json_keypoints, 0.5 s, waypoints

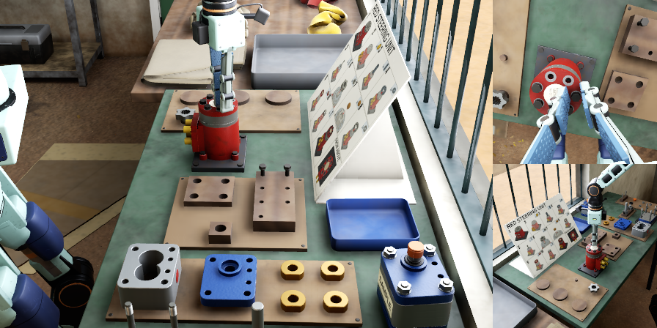R 492 22 970, 0 0 -100, 23 -97 -1, 19. Base. Camera 314 -1095 1527, 16 83 -53, 98 -21 -2
{"arm": {"points": [492.1, 21.6, 1089.7, 486.9, 41.1, 969.8, 496.1, 3.0, 969.6]}, "base": [0.0, 0.0, 0.000]}

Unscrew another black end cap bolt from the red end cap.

{"arm": {"points": [489.5, 14.7, 1088.6, 504.8, 26.5, 968.6, 472.7, 4.0, 968.7]}, "base": [-0.2, 0.1, 0.000]}
